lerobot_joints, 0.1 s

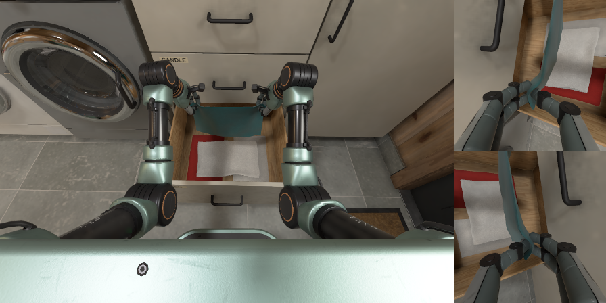R joints 26 -10 94 3 -94 7, 626 -127 453, 42 22 -88, 91 -12 41, 0, tips 0 -8 145, 12 5 147, -12 6 147. L joints 27 -11 92 3 -93 6, 630 118 454, 42 -24 -88, -91 -9 -41, 0, tips 0 8 145, 12 -6 146, -12 -6 146. Torso joints 251. Base. Head 0 60. Camera 119 0 995, 50 0 -87, 0 -100 0
{"right_j1.pos": 26.2, "right_j2.pos": -10.2, "right_j3.pos": 93.5, "right_j4.pos": 2.8, "right_j5.pos": -93.8, "right_j6.pos": 7.3, "right_grip.pos": 0, "right_thumb_x.pos": 0.0, "right_thumb_y.pos": -8.2, "right_thumb_z.pos": 145.3, "right_index_x.pos": 11.5, "right_index_y.pos": 5.4, "right_index_z.pos": 146.8, "right_middle_x.pos": -11.5, "right_middle_y.pos": 6.3, "right_middle_z.pos": 146.5, "left_j1.pos": 27.2, "left_j2.pos": -10.8, "left_j3.pos": 91.8, "left_j4.pos": 3.0, "left_j5.pos": -93.5, "left_j6.pos": 5.8, "left_grip.pos": 0, "left_thumb_x.pos": 0.0, "left_thumb_y.pos": 7.7, "left_thumb_z.pos": 145.3, "left_index_x.pos": 11.5, "left_index_y.pos": -6.2, "left_index_z.pos": 146.3, "left_middle_x.pos": -11.5, "left_middle_y.pos": -5.8, "left_middle_z.pos": 146.2, "t1.pos": 250.6, "forward.pos": 0.0, "left.pos": 0.0, "turn_left.pos": 0.0, "pan.pos": -0.1, "tilt.pos": 60.0}

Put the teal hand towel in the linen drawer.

{"right_j1.pos": 26.2, "right_j2.pos": -9.7, "right_j3.pos": 88.2, "right_j4.pos": 2.1, "right_j5.pos": -87.7, "right_j6.pos": 6.9, "right_grip.pos": 0, "right_thumb_x.pos": 0.0, "right_thumb_y.pos": 25.0, "right_thumb_z.pos": 122.6, "right_index_x.pos": 11.5, "right_index_y.pos": -21.7, "right_index_z.pos": 130.6, "right_middle_x.pos": -11.5, "right_middle_y.pos": -20.3, "right_middle_z.pos": 131.2, "left_j1.pos": 27.6, "left_j2.pos": -10.3, "left_j3.pos": 86.1, "left_j4.pos": 2.6, "left_j5.pos": -87.3, "left_j6.pos": 5.0, "left_grip.pos": 0, "left_thumb_x.pos": 0.0, "left_thumb_y.pos": -25.2, "left_thumb_z.pos": 123.3, "left_index_x.pos": 11.5, "left_index_y.pos": 19.4, "left_index_z.pos": 131.5, "left_middle_x.pos": -11.5, "left_middle_y.pos": 21.0, "left_middle_z.pos": 130.8, "t1.pos": 250.6, "forward.pos": 0.0, "left.pos": 0.2, "turn_left.pos": 0.0, "pan.pos": -0.1, "tilt.pos": 60.0}
